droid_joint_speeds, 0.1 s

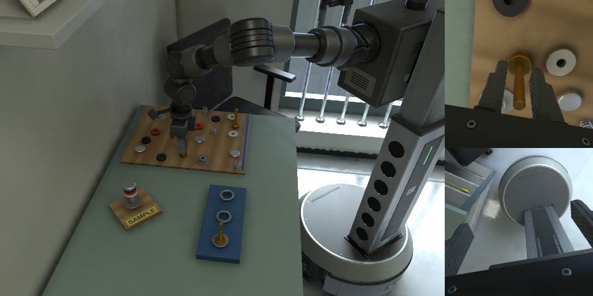R joints 140 -5 -93 112 -60 42 -142, 311 55 1075, 0 0 -100, 0 -100 0, 110. L joints 21 110 -56 93 -55 17 -44, 229 731 825, 0 0 -100, 78 -63 0, 26. Torso joints 636. Base. Camera -642 1152 1616, 64 -42 -64, -53 -85 2

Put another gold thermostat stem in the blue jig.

[0.00, 0.01, 0.01, 0.02, 0.00, 0.00, 0.01, 0.00, 0.02, 0.03, -0.04, 0.03, 0.03, 0.01, 0.00, 1.00, 0.000, 0.000, 0.000, 0.00]
